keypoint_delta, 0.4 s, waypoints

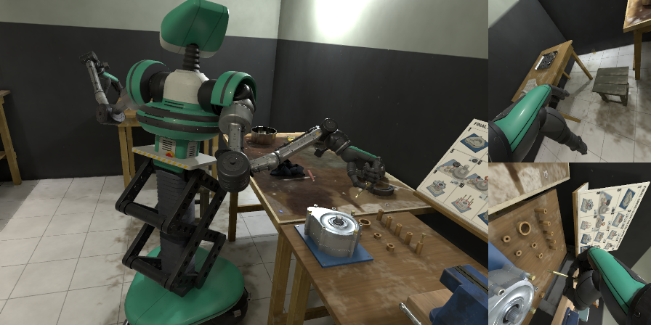R 393 410 801, 9 63 -77, 98 9 19, 0, tips 17 37 106, 19 51 107, 7 45 64, -10 42 58, -21 41 52. L -686 355 1649, 0 100 0, -50 0 -86, 96, tips 15 12 123, 21 -106 124, 4 -106 125, -13 -107 122, -28 -104 102. Base. Camera 581, 2 39 92, 100 -6 0

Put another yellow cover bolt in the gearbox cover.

R494525470484454472485449465t502504499i500497498m500500500r500500500l500500500 L500499500499499499500501499 B500500500
